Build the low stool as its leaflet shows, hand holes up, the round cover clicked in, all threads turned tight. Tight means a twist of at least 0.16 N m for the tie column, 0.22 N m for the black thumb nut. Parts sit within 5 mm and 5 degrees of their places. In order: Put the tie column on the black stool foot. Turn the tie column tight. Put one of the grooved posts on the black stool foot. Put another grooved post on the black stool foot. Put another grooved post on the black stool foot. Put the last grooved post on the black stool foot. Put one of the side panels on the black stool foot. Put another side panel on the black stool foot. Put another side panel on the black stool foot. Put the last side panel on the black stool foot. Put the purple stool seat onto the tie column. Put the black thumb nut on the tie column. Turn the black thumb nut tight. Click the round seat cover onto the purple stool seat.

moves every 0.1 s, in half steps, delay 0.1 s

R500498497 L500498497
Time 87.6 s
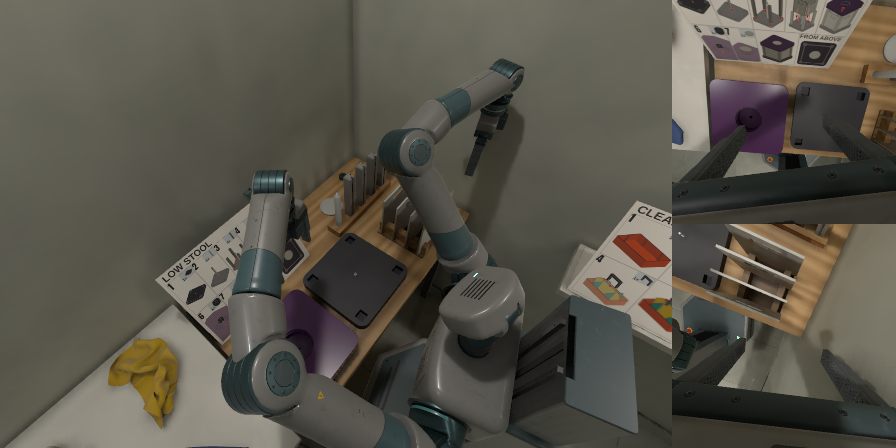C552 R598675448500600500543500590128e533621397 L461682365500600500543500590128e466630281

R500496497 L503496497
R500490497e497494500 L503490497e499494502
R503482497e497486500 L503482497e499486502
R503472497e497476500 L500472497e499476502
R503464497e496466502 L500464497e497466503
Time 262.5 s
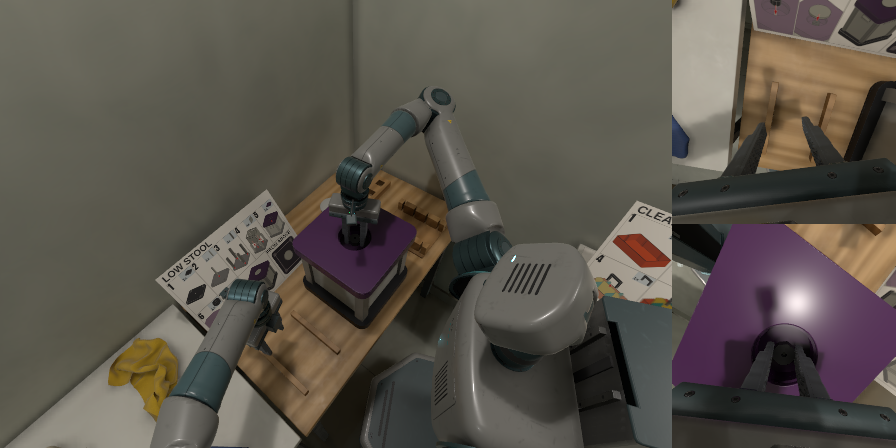C552 R502699389500600500404500529034e559631453 L444724326500600500534500594060e440634244

hold
hold
R500498497500500500510
R500498497500500500508
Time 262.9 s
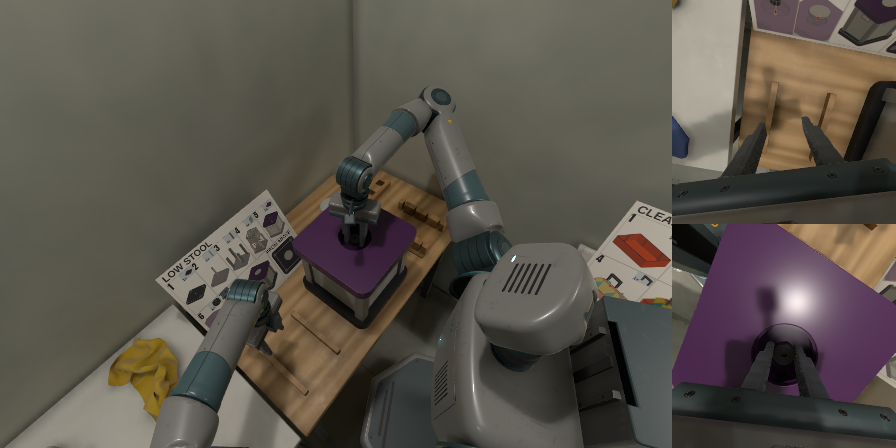C552 R502699389500600500405500531034e559631453 L444724326500600500534500594060e440634244

hold
hold
R503498497500476500500
R503498497500436500500e496506501
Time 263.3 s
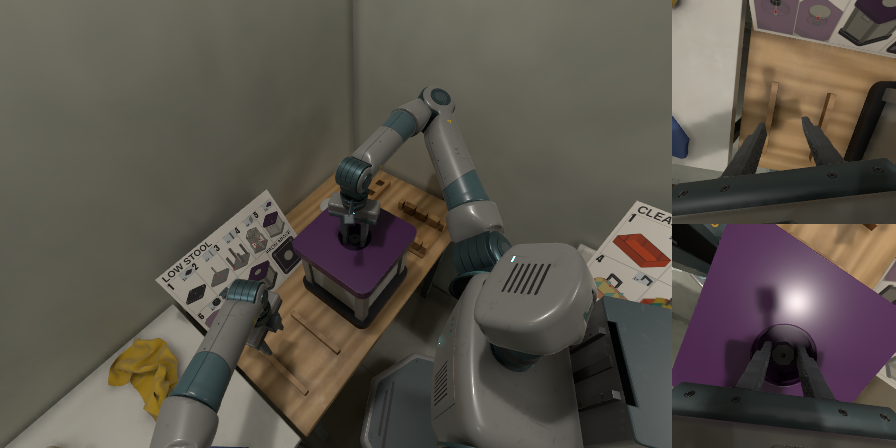C552 R502699389500600500405500530042e559631452 L444724326500600500534500594060e440634244

R502498496500396500500
R500498497500374500500e494508502
R500498497500364500500
R502498499498362501500
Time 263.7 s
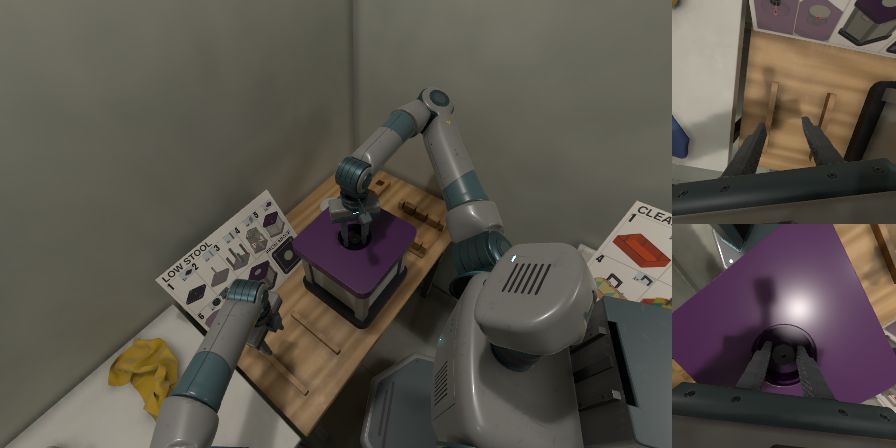C552 R502699389500600500406500467042e559633453 L444724326500600500534500594060e440633244

R503498497498360501500
R502498499498360501500e495516504
R500498497501360502500
R500498497501360502500
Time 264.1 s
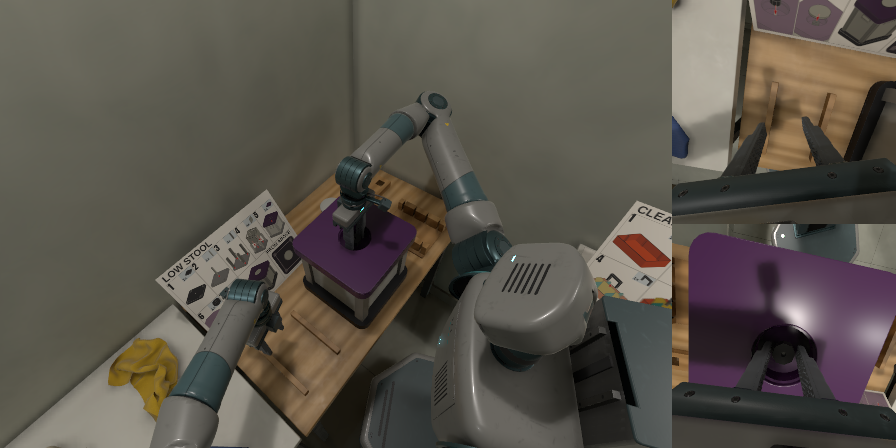C552 R502699389500600499449499414042e558635454 L444724326500600500534500594060e440633244

R502498496501360502500e491512502
R503498497500362500500
R503498497500362500500
R502498499500362500500e494514502
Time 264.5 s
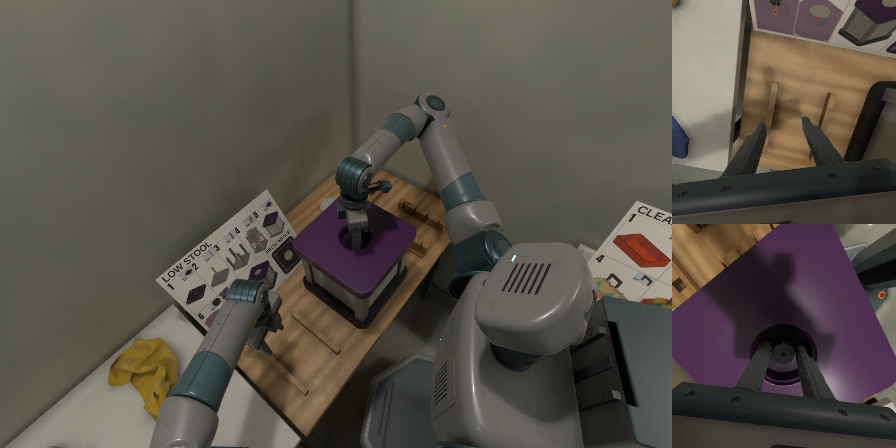C552 R502699389500600500524500403042e557637454 L444724326500600500534500594060e440633244

R502498499500360500500
R502498499500360500500
R502498496500360500500e493510501
R500498497500360500500
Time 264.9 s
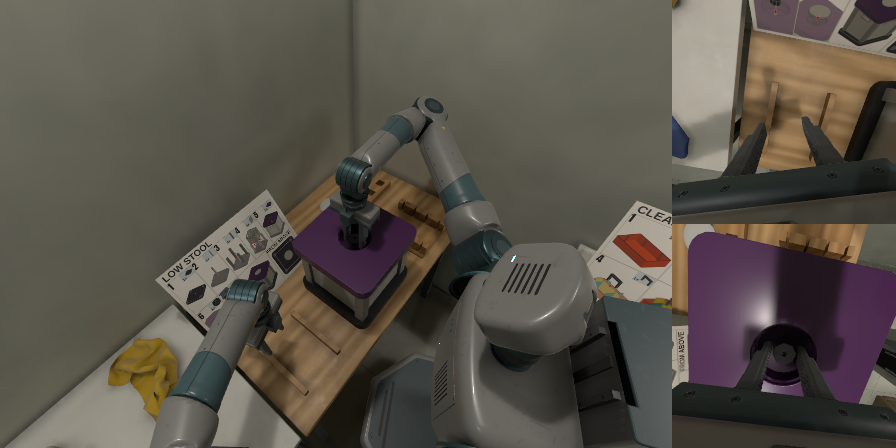C552 R502699389500600500590500457042e556640454 L444724326500600500534500594060e440633244

R500498497500360500500
R502498499500360500500
R502498499500362500500e494514502
R502498499500362500500
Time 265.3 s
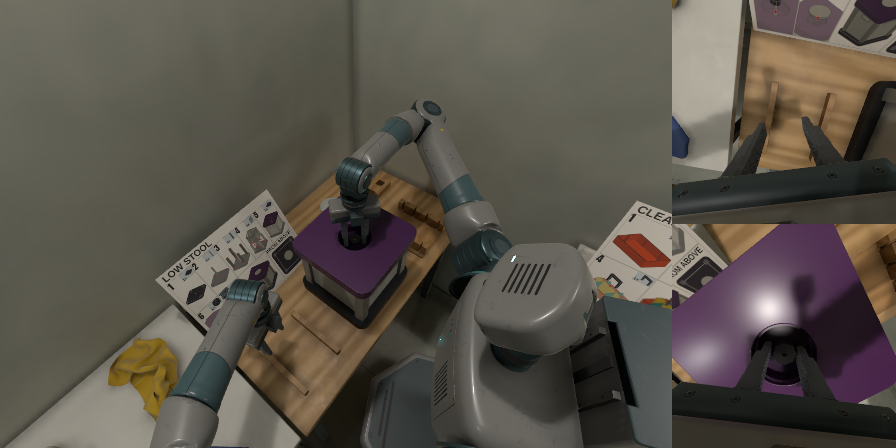C552 R502699389500600500594500534042e555642455 L444724326500600500534500594060e440633244

R502498496500362500500
R502498496500360500500e493512501
R500498497500360500500
R502498499500360500500
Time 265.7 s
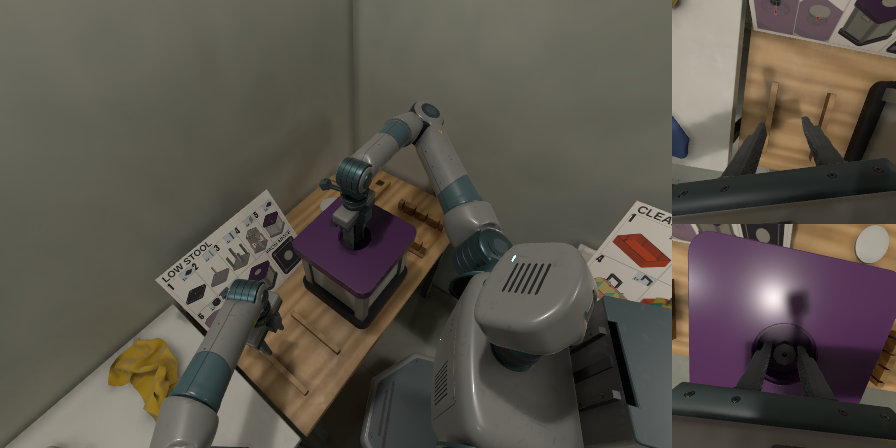C552 R502699389500600500552500586042e555644455 L444724326500600500534500594060e440633244

R502498499500360500500e493514501
R502498499500360500500
R500498497501384502500
R502498496501426502500
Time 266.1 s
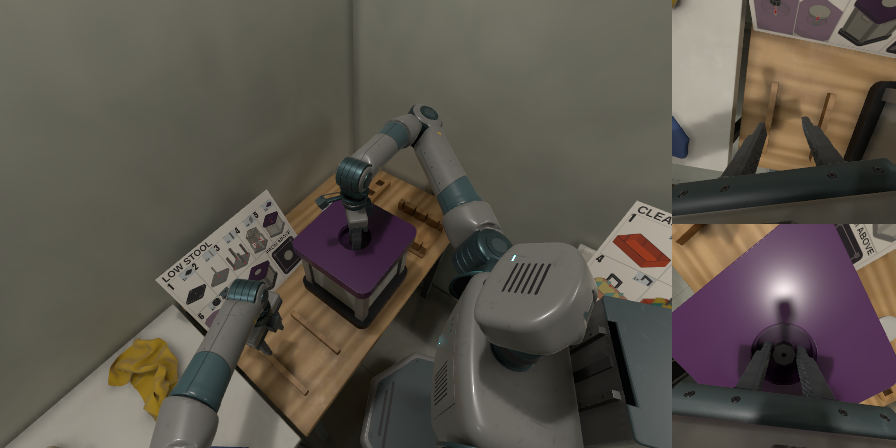C552 R502699389500600500468500595042e554647455 L444724326500600500534500594060e440633244

hold
hold
hold
R502498499
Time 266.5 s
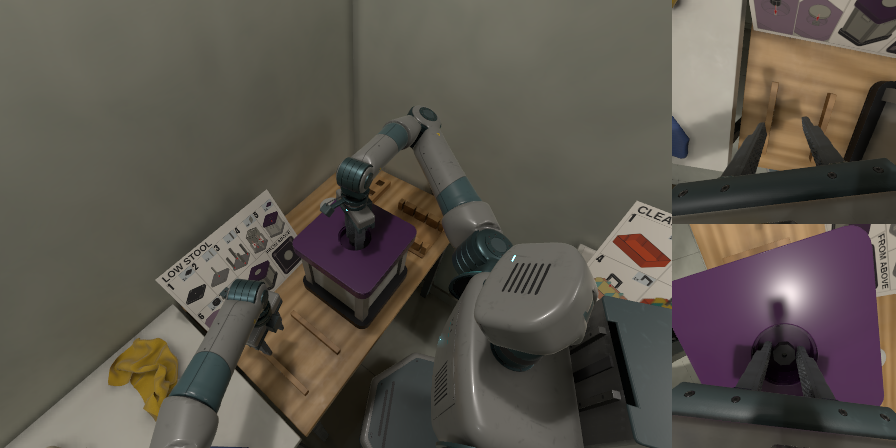C552 R502699389499600500454500589042e554647455 L444724326500600500534500594060e440633244

hold
R502498499500500500460
R500498497500500500460
R500498497500500500465
hold
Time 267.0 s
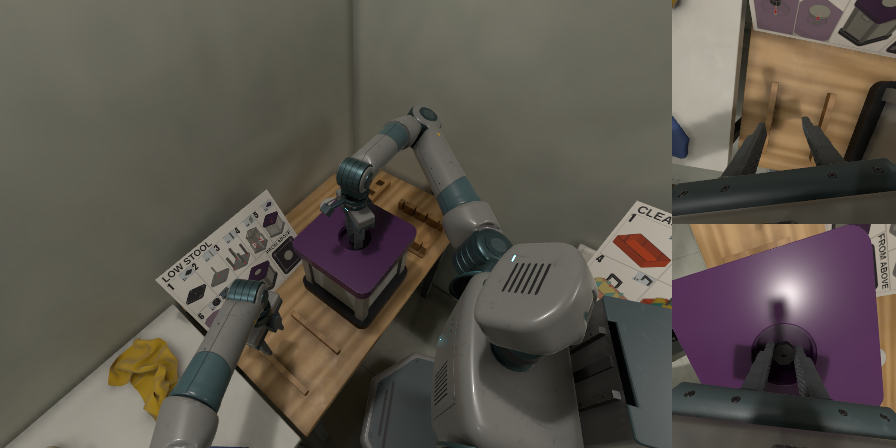C552 R502699389500600500454500589034e554647455 L444724326500600500534500594060e440633244

R502498496500508500500e502492499
R502498496500544500500
R502498496500586500500
R502498499500618500500
R500498497500632500500e502488499
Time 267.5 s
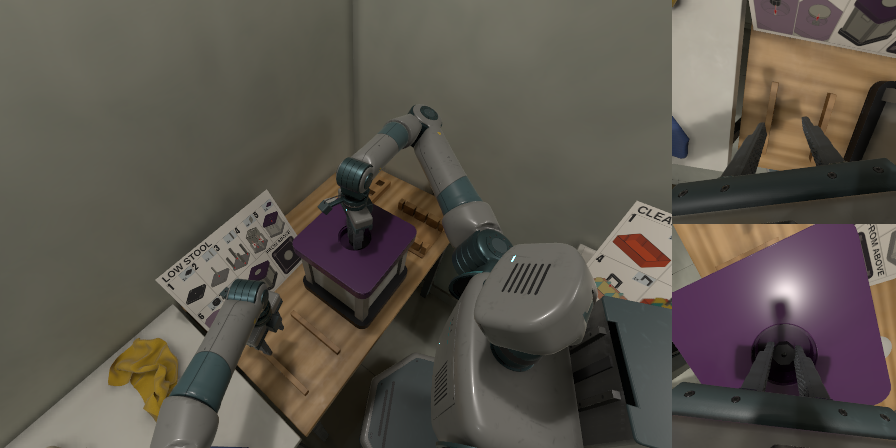C552 R502699389500600500481500598034e554646455 L444724326500600500534500594060e440634244

R502498496500638500500
R502498496500640500500
R502498496500640500500e500488497
R502498496500640500500
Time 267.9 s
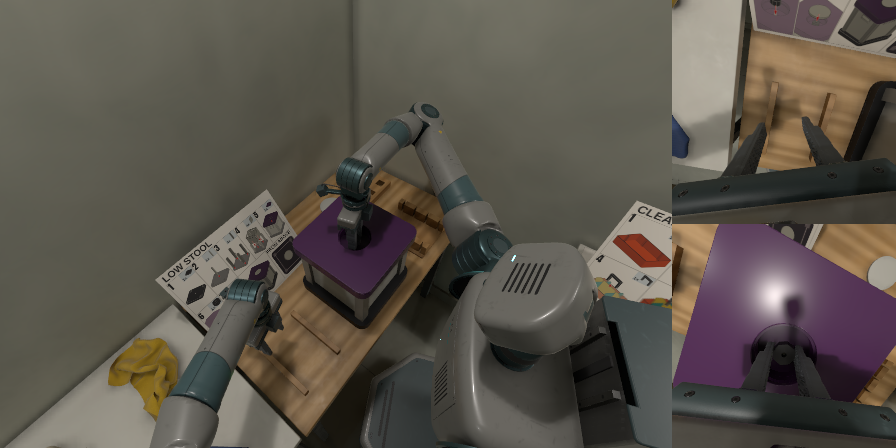C552 R502699390500600501555500584034e554644455 L444724326500600500534500594060e440633244

R502498496500638500500e503486497
R502498496500638500500
R502498496500640500500e504488499
R502498496500640500500
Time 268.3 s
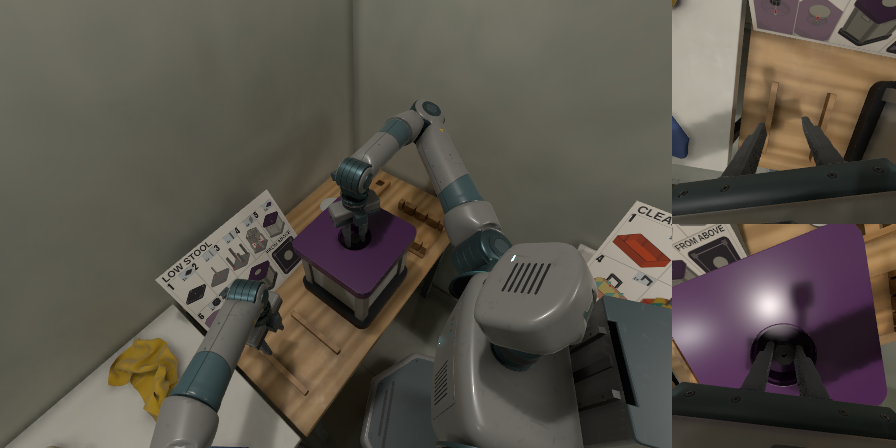C552 R502699390500600501595500530034e555642454 L444724326500600500534500594060e440634244

R502498496500640500500e504488499
R501498494500640500500
R501498494500640500500e504486499
R499498496500640500500
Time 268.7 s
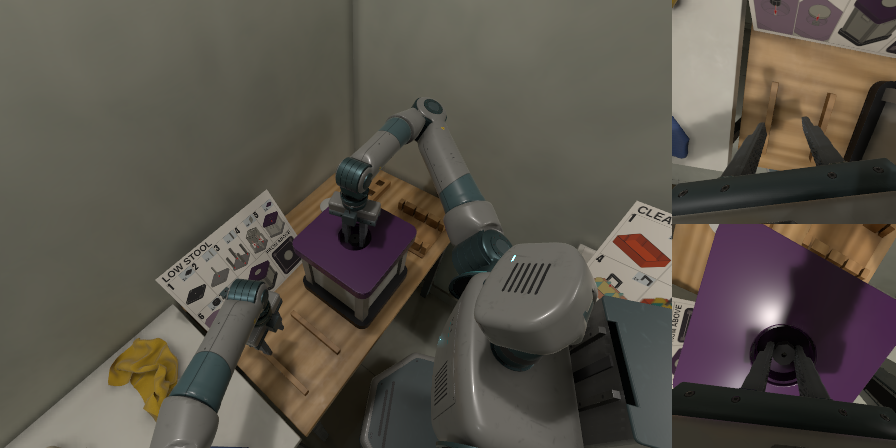C552 R502699390500600500589500454034e556640454 L444724326500600500534500594060e440633244

R499498496500640500500e503486497
R499498496500640500500
R499498496500640500500e504488499
R499500496500640500500
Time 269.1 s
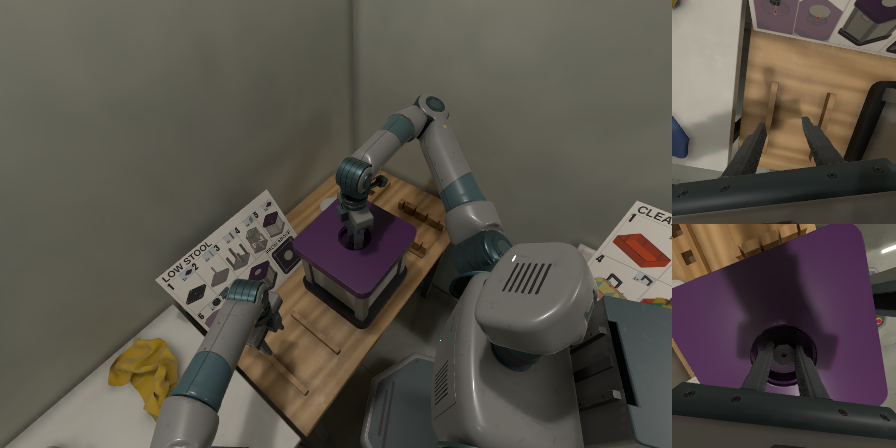C552 R503699390500600500530500405034e557638454 L444724326500600500534500594060e440634244

R499500496500640500500e505482496
R499500496500638500500
R499500496500638500500
R500500497500640500500
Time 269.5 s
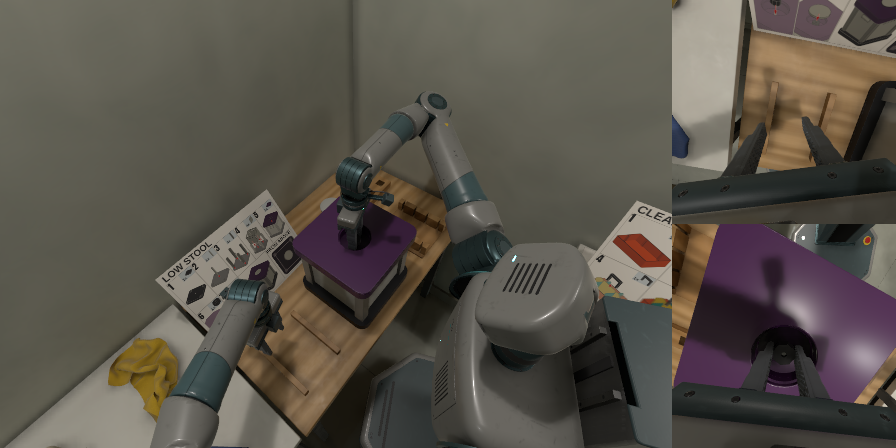C552 R503699389500600500454500411034e558635453 L444724326500600500534500594060e440634244

R500500497500640500500e505484496
R500500497500640500500
R500500497500640500500
R500500497500632500500
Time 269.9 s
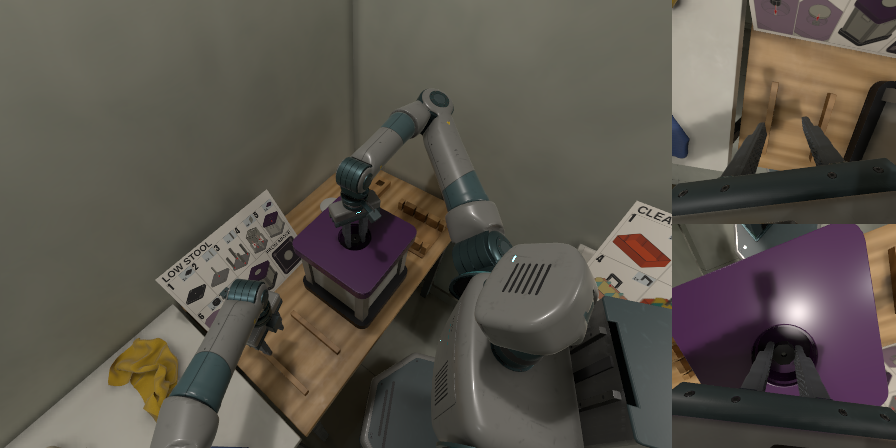C552 R502699389500600500402500479034e559632453 L444724326500600500534500594060e440634244

R500500497500596500500
R500500497500554500500
hold
hold
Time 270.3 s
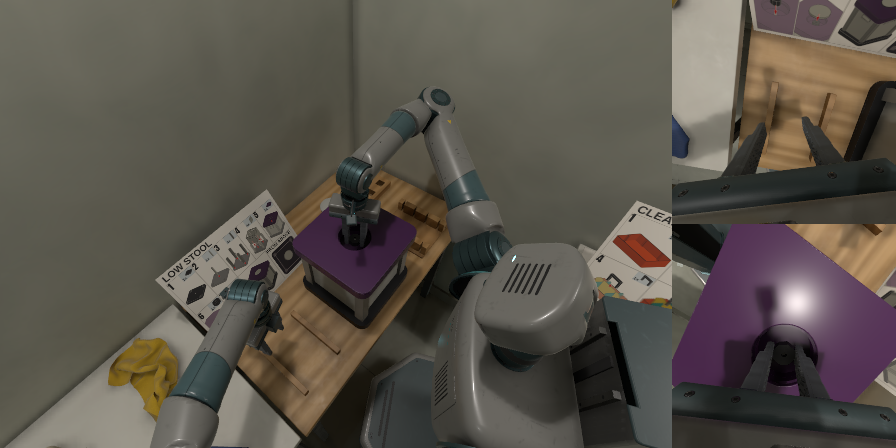C552 R502699389500600500404500528034e559632453 L444724326500600500534500594060e440634244

hold
hold
R500498497500500500510
R500498497500500500508
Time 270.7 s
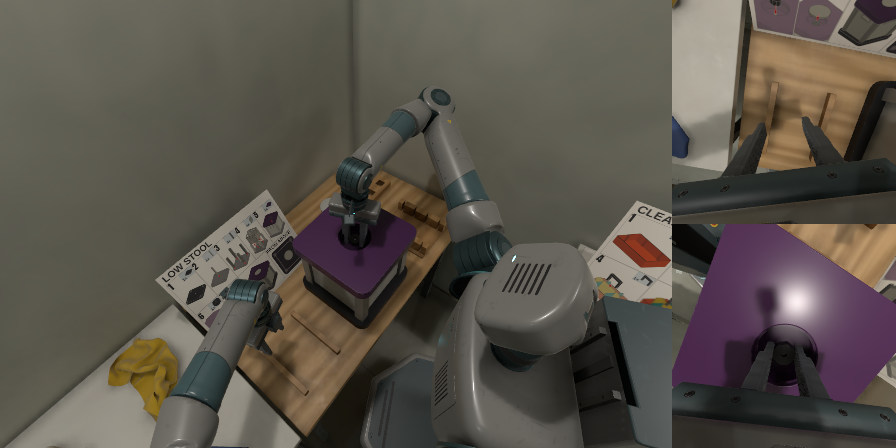C552 R502699389500600500405500531035e559632453 L444724326500600500534500594060e440634244

hold
hold
R503498497500476500500e500498500
R503498497500434500500
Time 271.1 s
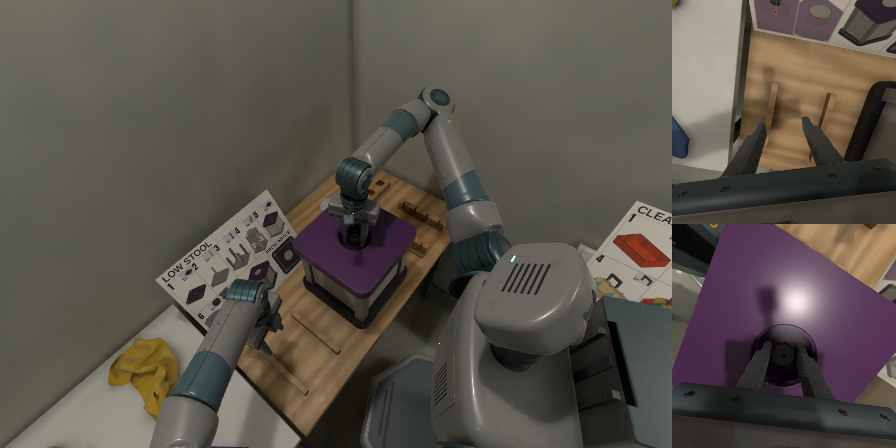C552 R502699389500600500405500531042e559632453 L444724326500600500534500594060e440633244

R502498499500396500500
R500498497500372500500e494514505
R500500497500364500500
R500498497500362500500
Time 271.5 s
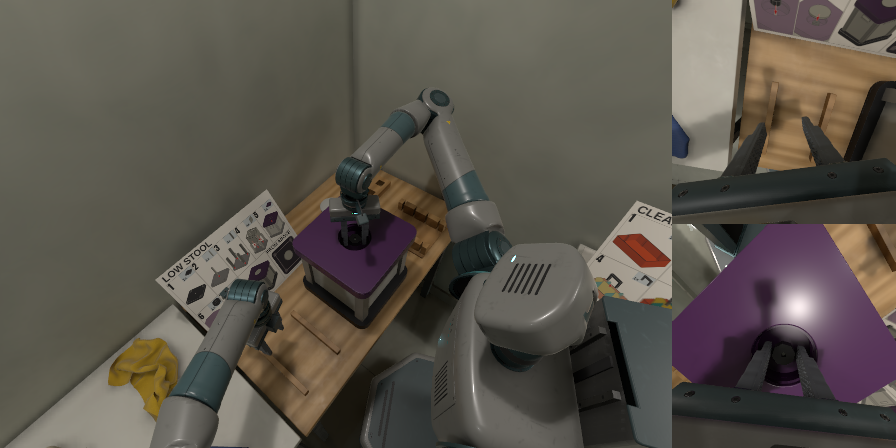C552 R502699389500600500403500476042e559633453 L444724326500600500534500594060e440633244

R503498497500360500500e495512504
R503498497498360501500
R503498497498360501500
R500498497498360501500
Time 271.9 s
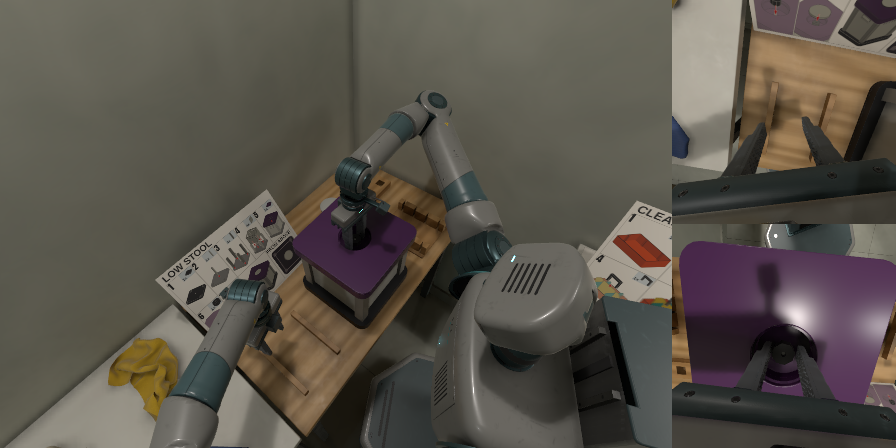C552 R502699389500600500448500414042e558636454 L444724326500600500534500594060e440633244

R500498497501362502500e491512502
R500498497500362500500
R503498497500360500500
R503498497500360500500e494512502
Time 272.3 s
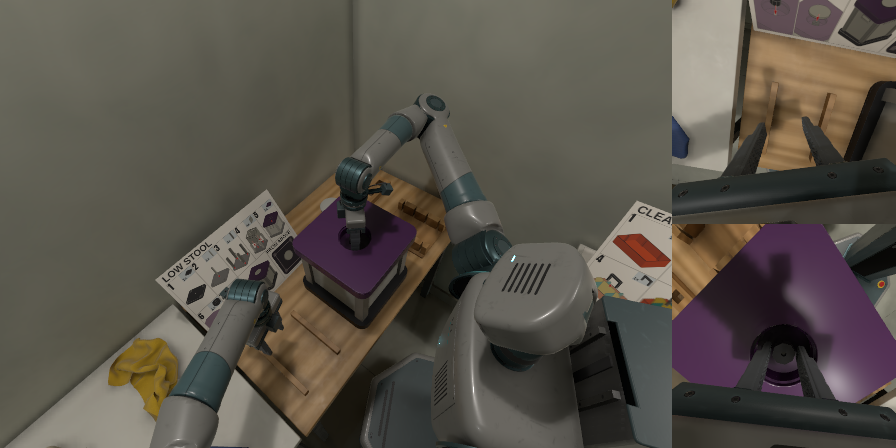C552 R502699389500600500514500401042e557637454 L444724326500600500534500594060e440633244

R502498499500360500500
R502498499500362500500
R500498497500360500500e494510502
R500498497500360500500
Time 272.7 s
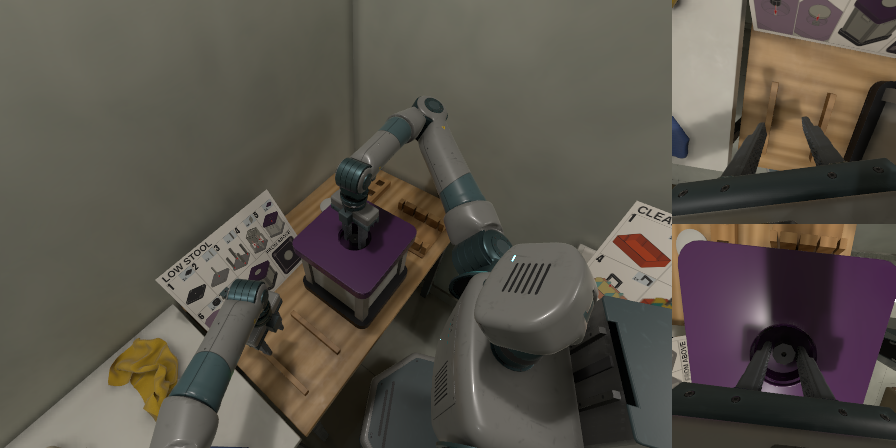C552 R502699389501600500580500440042e556640454 L444724326500600500534500594060e440633244

R500498497500360500500
R502498499500362500500
R502498499500362500500e494514502
R502498499500360500500
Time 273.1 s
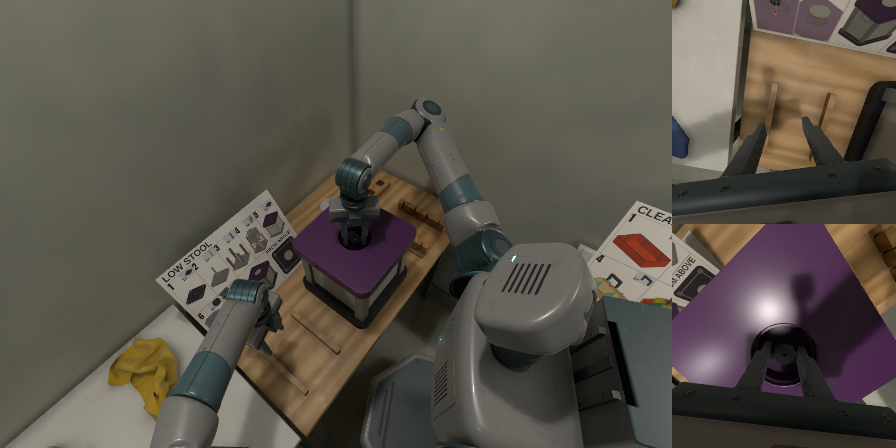C552 R502699389500600500599500514042e555642454 L444724326500600500534500594060e440633244

R502498496500360500500
R502498496500360500500e497510503
R502498496500384500500
R502498499500426500500
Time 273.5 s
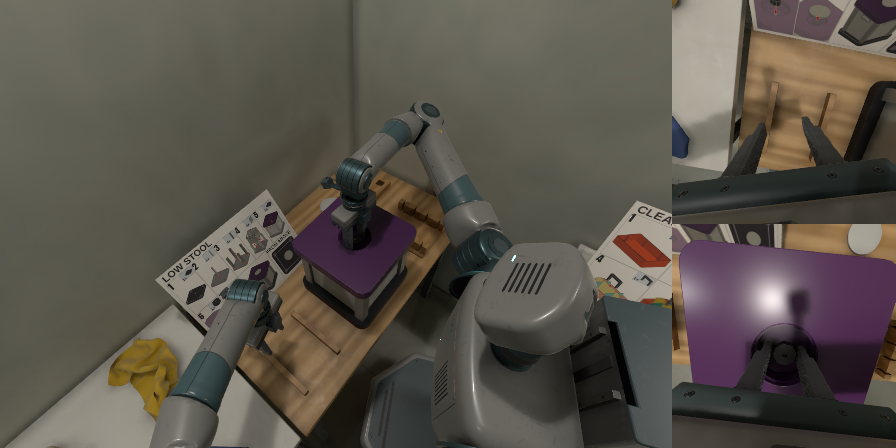C552 R502699389500600500552500585042e555644455 L444724326500600500534500594060e440633244

hold
hold
hold
hold
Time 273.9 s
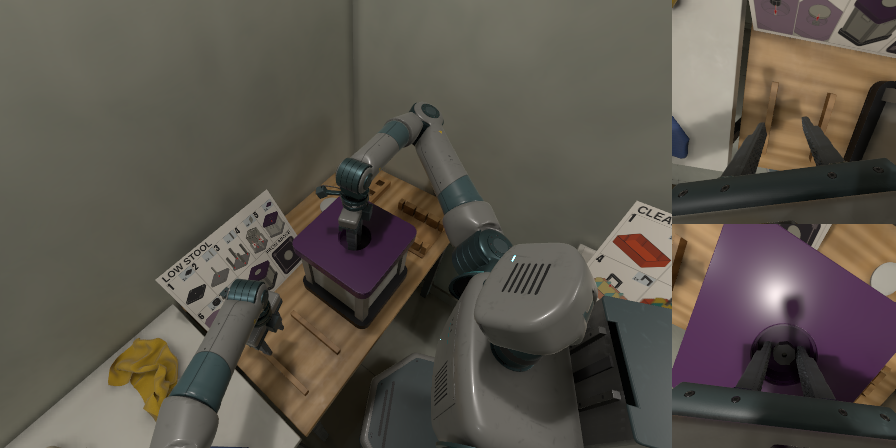C552 R502699389500600500531500595042e555644455 L444724326500600500534500594060e440633244

R500498497500500500460
R502498496500500500460
R502498496500500500465
hold
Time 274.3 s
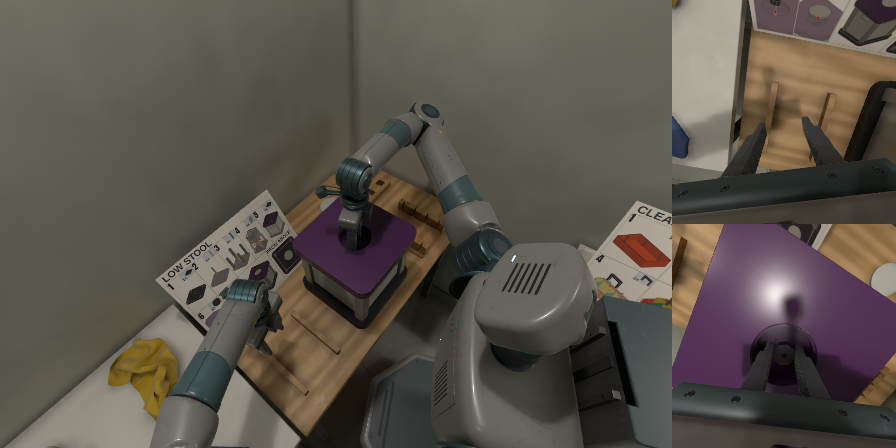C552 R502699390500600500531500595034e555644455 L444724326500600500534500594060e440633244

R502498496500508500500
R502498496500544500500
R502498496500586500500
R502498496500618500500e502492499
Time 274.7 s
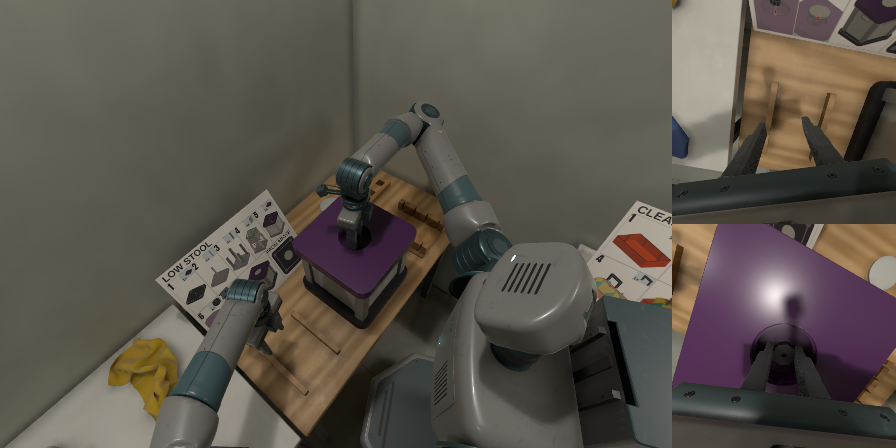C552 R502699390500600500549500587034e555644455 L444724326500600500534500594060e440633244

R502498496500634500500
R502498496500640500500
R502498496500640500500e503486497
R502498496500640500500
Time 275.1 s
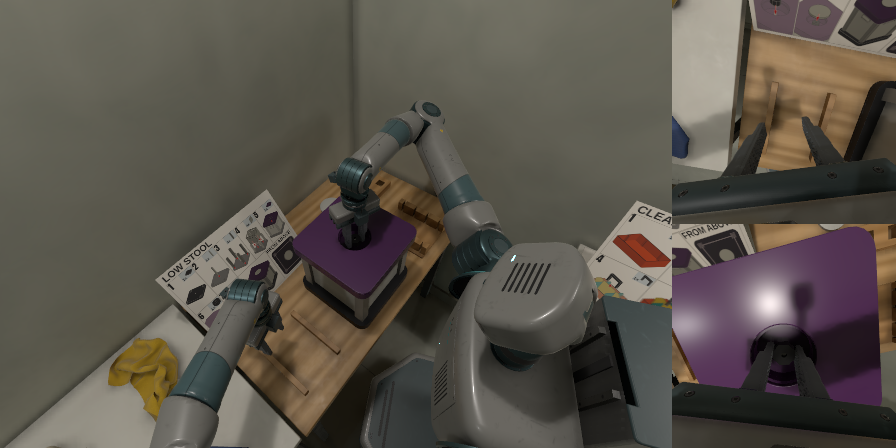C552 R502699390500600500592500539034e555643455 L444724326500600500534500594060e440633244

R502498496500642500500
R502498496500642500500e502486496
R501498494500642500500
R501498494500640500500
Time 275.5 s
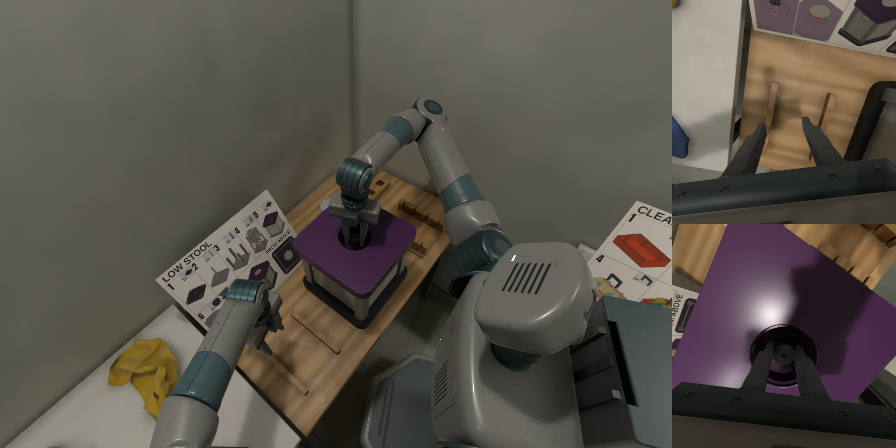C552 R502699390500600500593500463034e556641454 L444724326500600500534500594060e440633244

R499498496499640498500e502484496
R499498496499642498500
R499498496500642500500
R499498496500642500500
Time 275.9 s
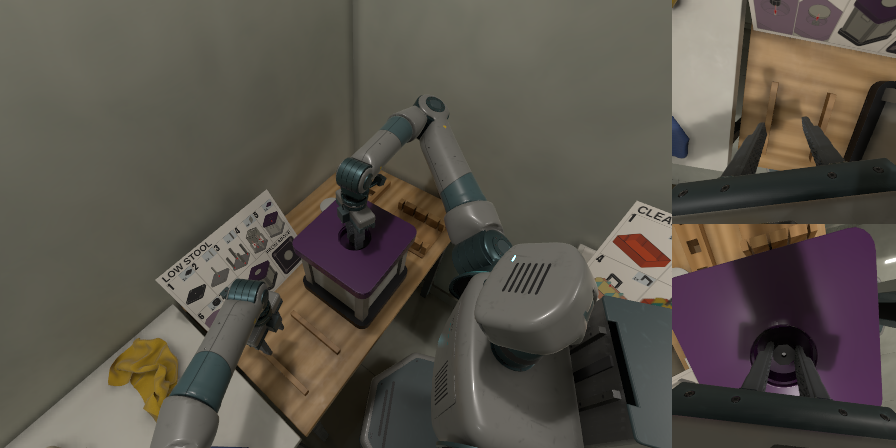C552 R503699390500600500530500404034e557638454 L444723326500600500534500594060e440634244

R499498496500640500500e503486497
R499498496500640500500
R499498496500640500500
R499498496500642500500e506486501
